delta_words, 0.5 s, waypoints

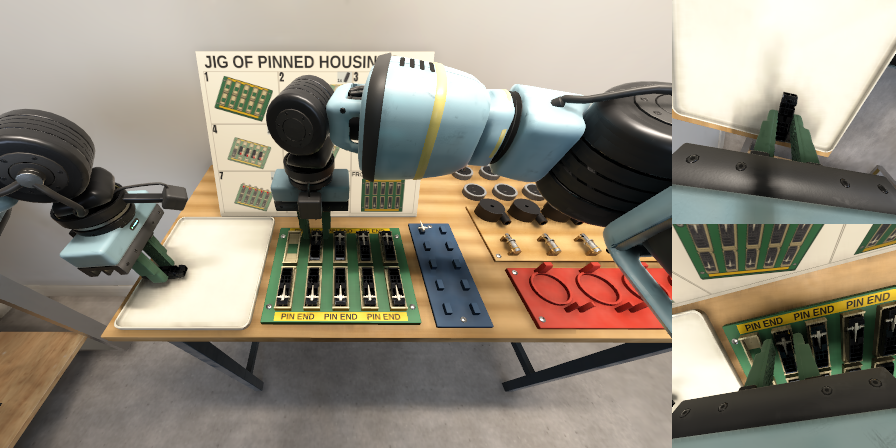R -36 324 279, 0 100 0, 100 0 0, 25. L -288 332 204, 0 100 0, 8 0 -100, 18. Base. Head 0 48. Camera 356, 0 74 67, 100 0 0

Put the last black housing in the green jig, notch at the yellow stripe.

R up 4 tipaway 0 close 25 L right 11 up 36 away 2 ccw 10 close 5 B500500500 E500500
